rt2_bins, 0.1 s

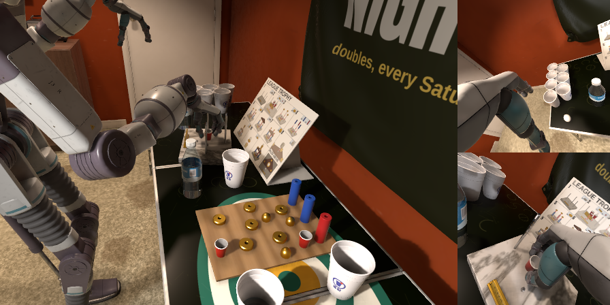R 575 213 64, 2 1 -100, 97 25 2, 40, tips 21 28 153, 34 88 155, 9 88 155. L 314 581 374, 2 2 -100, -87 -50 -3, 119, tips 21 14 152, 30 -130 154, 6 -130 154. Base. Camera 333 -846 624, 26 81 -52, 96 -28 5

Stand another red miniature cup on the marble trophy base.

0 128 128 129 128 128 128 167 128 128 128 128 128 128 128 128 128 128 128 128 128 128 128 0 128 128 128 128 128 128 128 128 128 128 128 128
